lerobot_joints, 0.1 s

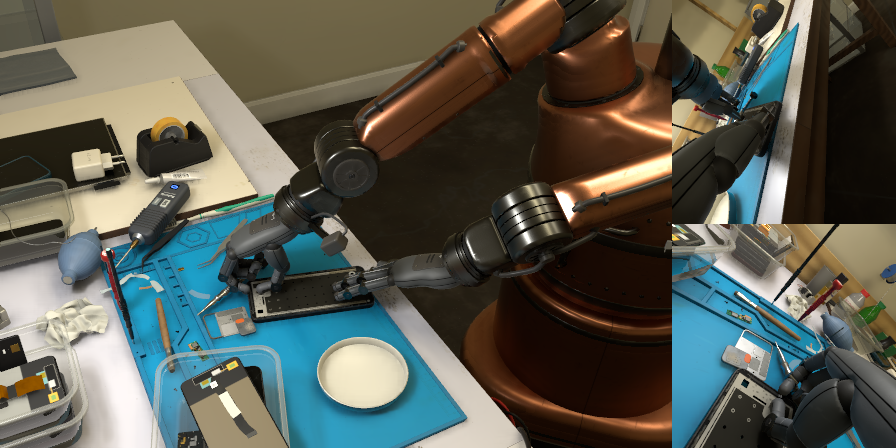R joints -10 71 -68 85 59 12 10, 555 -488 758, 15 -1 -99, 32 -95 6, 1, tips 15 29 90, 15 50 91, 5 36 62, -9 34 55. L joints -13 97 52 47 -51 37 -49, 513 -301 738, 11 -12 -99, 3 99 -12, 26, tips 46 -87 62, 22 -121 81, 4 -130 84, -15 -121 82. Torso joints 15. Camera 1158 -187 1399, -75 -24 -62, -31 95 0
{"right_j1.pos": -10.4, "right_j2.pos": 70.7, "right_j3.pos": -68.0, "right_j4.pos": 84.8, "right_j5.pos": 59.2, "right_j6.pos": 12.2, "right_j7.pos": 10.2, "right_grip.pos": 1, "right_thumb_x.pos": 14.6, "right_thumb_y.pos": 29.4, "right_thumb_z.pos": 90.1, "right_index_x.pos": 15.2, "right_index_y.pos": 49.5, "right_index_z.pos": 91.4, "right_middle_x.pos": 5.0, "right_middle_y.pos": 36.5, "right_middle_z.pos": 62.5, "right_ring_x.pos": -8.6, "right_ring_y.pos": 33.6, "right_ring_z.pos": 55.4, "left_j1.pos": -12.9, "left_j2.pos": 96.7, "left_j3.pos": 52.1, "left_j4.pos": 47.2, "left_j5.pos": -51.3, "left_j6.pos": 36.8, "left_j7.pos": -49.4, "left_grip.pos": 32, "left_thumb_x.pos": 46.1, "left_thumb_y.pos": -87.2, "left_thumb_z.pos": 62.5, "left_index_x.pos": 22.4, "left_index_y.pos": -120.6, "left_index_z.pos": 81.5, "left_middle_x.pos": 3.8, "left_middle_y.pos": -130.0, "left_middle_z.pos": 84.4, "left_ring_x.pos": -15.1, "left_ring_y.pos": -121.5, "left_ring_z.pos": 82.4, "t1.pos": 14.8}

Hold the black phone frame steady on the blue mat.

{"right_j1.pos": -10.2, "right_j2.pos": 70.9, "right_j3.pos": -67.9, "right_j4.pos": 84.5, "right_j5.pos": 59.2, "right_j6.pos": 12.3, "right_j7.pos": 10.3, "right_grip.pos": 1, "right_thumb_x.pos": 14.7, "right_thumb_y.pos": 29.4, "right_thumb_z.pos": 90.9, "right_index_x.pos": 14.5, "right_index_y.pos": 49.7, "right_index_z.pos": 91.7, "right_middle_x.pos": 5.1, "right_middle_y.pos": 36.6, "right_middle_z.pos": 62.0, "right_ring_x.pos": -8.6, "right_ring_y.pos": 33.6, "right_ring_z.pos": 55.5, "left_j1.pos": -13.5, "left_j2.pos": 96.9, "left_j3.pos": 51.6, "left_j4.pos": 46.4, "left_j5.pos": -51.5, "left_j6.pos": 37.5, "left_j7.pos": -49.1, "left_grip.pos": 29, "left_thumb_x.pos": 46.8, "left_thumb_y.pos": -87.2, "left_thumb_z.pos": 61.7, "left_index_x.pos": 23.4, "left_index_y.pos": -121.6, "left_index_z.pos": 78.5, "left_middle_x.pos": 4.6, "left_middle_y.pos": -126.0, "left_middle_z.pos": 87.9, "left_ring_x.pos": -15.2, "left_ring_y.pos": -121.6, "left_ring_z.pos": 82.3, "t1.pos": 14.6}
